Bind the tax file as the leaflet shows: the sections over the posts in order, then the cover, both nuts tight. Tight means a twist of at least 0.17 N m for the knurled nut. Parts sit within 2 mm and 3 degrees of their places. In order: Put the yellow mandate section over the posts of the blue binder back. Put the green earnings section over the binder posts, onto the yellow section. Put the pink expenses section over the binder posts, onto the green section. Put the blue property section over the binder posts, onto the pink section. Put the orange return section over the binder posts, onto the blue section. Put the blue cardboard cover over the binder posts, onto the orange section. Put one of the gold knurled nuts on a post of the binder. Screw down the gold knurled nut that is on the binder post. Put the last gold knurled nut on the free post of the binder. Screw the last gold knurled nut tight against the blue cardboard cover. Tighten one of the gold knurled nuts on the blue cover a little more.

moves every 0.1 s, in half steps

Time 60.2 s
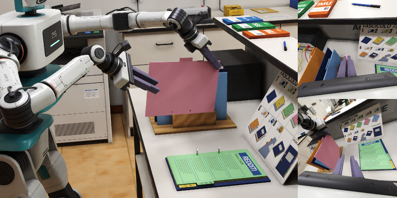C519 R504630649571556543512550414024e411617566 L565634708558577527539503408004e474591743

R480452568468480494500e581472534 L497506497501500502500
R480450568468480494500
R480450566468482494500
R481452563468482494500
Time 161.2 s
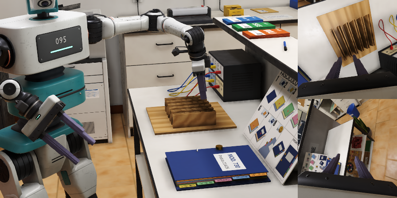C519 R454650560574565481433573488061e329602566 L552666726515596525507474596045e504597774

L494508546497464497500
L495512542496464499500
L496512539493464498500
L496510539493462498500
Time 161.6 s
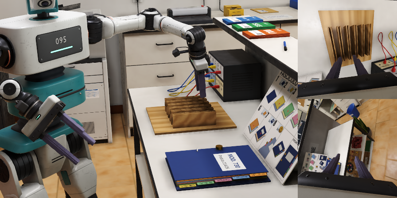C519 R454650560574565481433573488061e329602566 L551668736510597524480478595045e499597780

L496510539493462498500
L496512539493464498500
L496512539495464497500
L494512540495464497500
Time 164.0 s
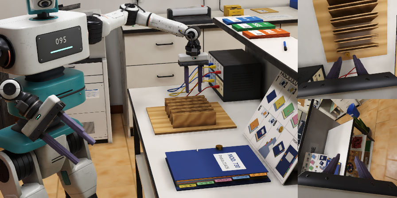C519 R454650560574565481433573488061e329603566 L546681780500600499401500487045e476593797

hold
hold
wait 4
L500510500
L500522500
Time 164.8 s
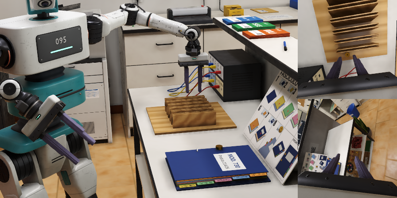C519 R454650560574565481433573488061e329603566 L546682780500600500401500488045e476593797

L501540502
L501552502
L499554503
L498550501
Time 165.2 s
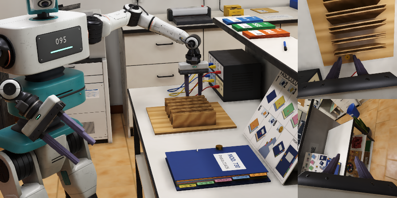C519 R454650560574565481433573488061e329603566 L546693781500600500401500488045e480594795

L500534500
L500518500
hold
L500502500
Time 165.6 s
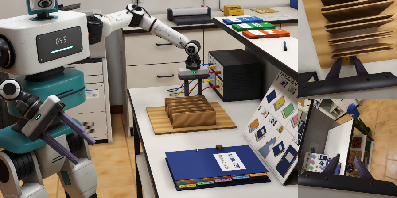C519 R454650560574565481433573488061e329603566 L546698781500600500401500488045e481594794

L500500500500500500460
L500500500500500500460
L500500500500500500460
hold
hold
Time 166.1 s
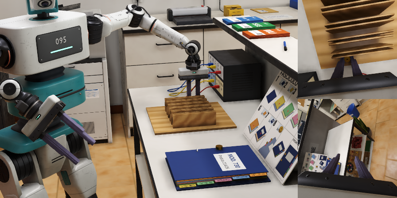C519 R454650560574565481433573488061e329603566 L546698781500600499401500488023e482594794

L500500500500500500476
L500498500
L500494500
L500486500500498500500
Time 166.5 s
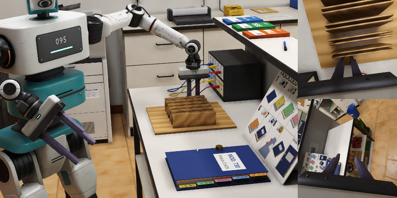C519 R454650560574565481433573488061e329603566 L546697781500600500401500488022e481594794

L500470500500492500500
L500456500500484500500e483500512
L500446500500476500500e480502511
L501440496500468500500e484502509
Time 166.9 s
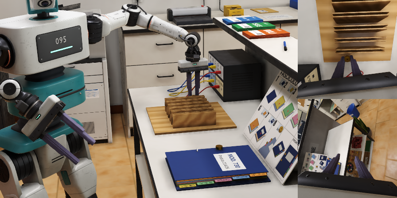C519 R454650560574565481433573488061e329602566 L546687781500600500404500473022e478594796

L500444487501464502500e489496504
L498456475501464502500e496496501
L496472457501464502500
L497484440500462500500
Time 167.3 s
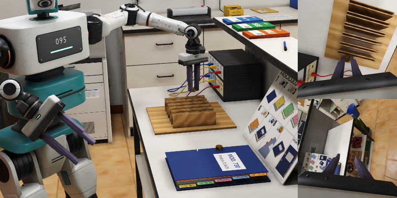C519 R454650560574565481433573488061e329603566 L546678773500600500415500447022e476594797

L496494432500462500500
L495498426500462500500
L494498424498462501500
L495498426498464501500
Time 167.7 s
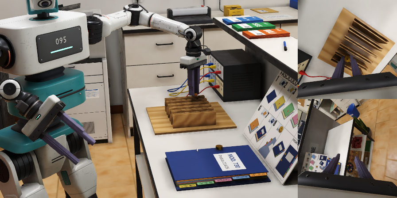C519 R454650560574565481433573488061e329603566 L545677757500600500434500425022e481594795

L495500426500464500500
L496500423500462500500
L496498423498462501500
L496498425500462500500
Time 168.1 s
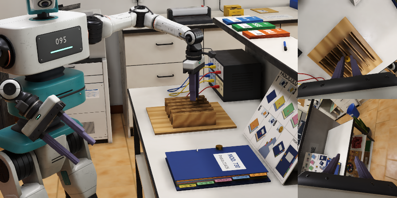C519 R454650560574565481433573488061e329603566 L544677740500600500458500409022e488595790

L495498426500462500500
L495498426500462500500
L496498425500462500500
L496498425500462500500
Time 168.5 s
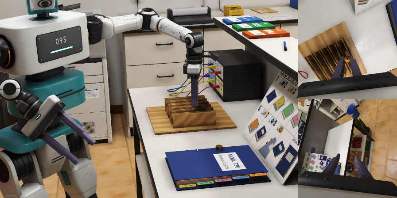C519 R454650560574565481433573488061e329603566 L543677724500600500486500401022e496597783

L495498426498462501500e538504462
L494498424497462499500e538500456
L496498423499462498500
L496500425500462500500
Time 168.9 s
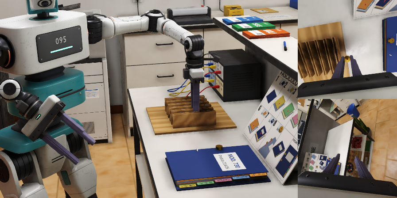C519 R454650560574565481433573488061e329602566 L542676707500600500515500401022e505598773

L495500426500462500500
L495498426500462500500
L495498426500462500500
L495500426498462501500
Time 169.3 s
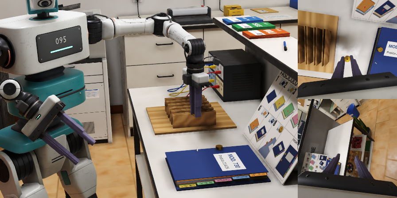C519 R454650560574565481433573488061e329602566 L541676690500600500543500410022e512600761

L496500425497464499500
L496500425499464498500
L494500424500462500500
L495502426500462500500e517498431
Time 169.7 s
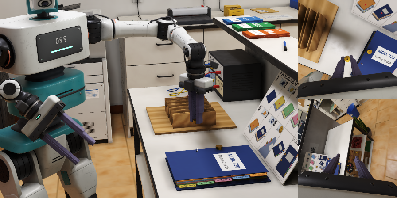C519 R454650560574565481433573488061e329602566 L540676673500600500567500426022e517601747

L496502425500462500500
L496500425497462499500
L495502428497464499500
L495502434500468500500
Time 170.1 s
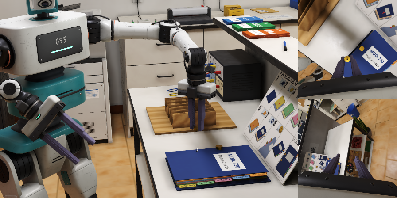C519 R454650560574565481433573488061e329603566 L539677657500600500585500448022e519602731

L497502446500474500500
L498500461499480498500
L499500479
L500500494500496500500
